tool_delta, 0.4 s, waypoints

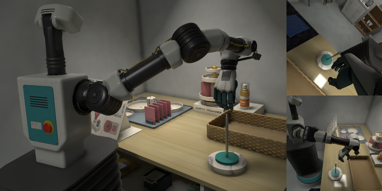R 323 372 1039, 16 96 23, -52 28 -81, 28, tips 15 25 125, 21 67 126, 4 68 126, -12 67 122, -28 67 109. Base. Camera 1399, -2 28 96, 100 9 0

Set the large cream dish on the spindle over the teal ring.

R501498501502499501482t501510498i500494498m500496499r500498500l500500500 B500500500
